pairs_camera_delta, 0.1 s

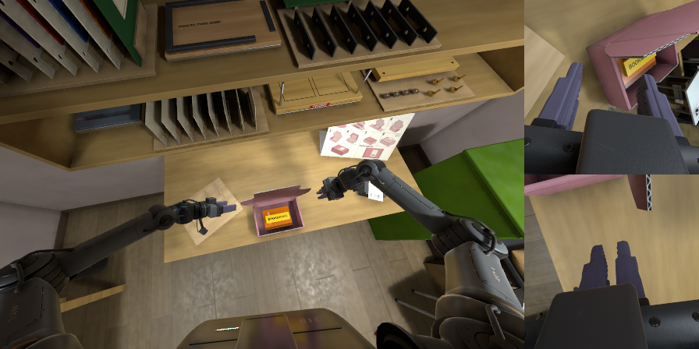R 284 99 848, -26 39 88, -17 -92 36, 13. L -154 145 811, 68 0 73, 73 12 -68, 58. Base. Head -5 69. Camera 1006, 0 -36 -93

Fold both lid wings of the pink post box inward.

R: position x=-7 y=-29 z=+2 rotation rx=+0.3 ry=+0.2 rz=+0.0 grip=+19 | L: position x=-3 y=-12 z=+15 grip=-40 | base forward=+0 left=+0 turn_left=+0.0
